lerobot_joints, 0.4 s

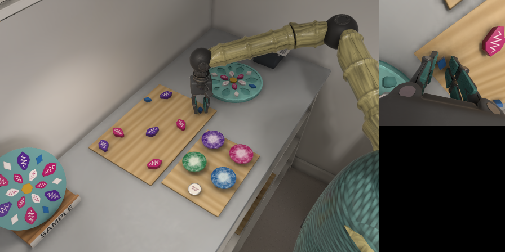R joints 104 47 68 98 99 78 -89, 778 -247 836, -1 0 -100, 68 73 -1, 28. Torso joints 542. Base. Camera 142 542 1823, 45 -51 -74, -75 -66 0
{"j1.pos": 103.9, "j2.pos": 46.6, "j3.pos": 68.2, "j4.pos": 98.1, "j5.pos": 98.5, "j6.pos": 77.7, "j7.pos": -88.5, "grip.pos": 25, "t1.pos": 541.8, "forward.pos": 0.0, "left.pos": 0.0, "turn_left.pos": 0.0}

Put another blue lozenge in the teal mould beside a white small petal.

{"j1.pos": 103.8, "j2.pos": 46.6, "j3.pos": 68.2, "j4.pos": 98.1, "j5.pos": 98.5, "j6.pos": 77.6, "j7.pos": -89.0, "grip.pos": 0, "t1.pos": 541.8, "forward.pos": 0.0, "left.pos": 0.0, "turn_left.pos": 0.0}
